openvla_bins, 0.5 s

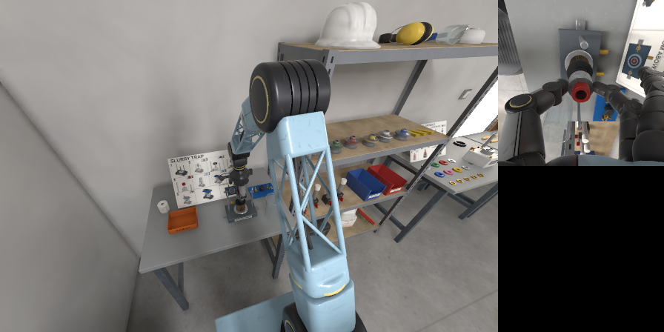R -48 143 947, -1 77 64, -29 -61 73, 36, tips 0 -31 175, 30 97 175, 0 28 177, -30 100 174. Camera 1656, 0 -79 -61

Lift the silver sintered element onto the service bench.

114 123 83 128 128 128 36 128 128 128 128 127 129 128 128 128 128 125 129
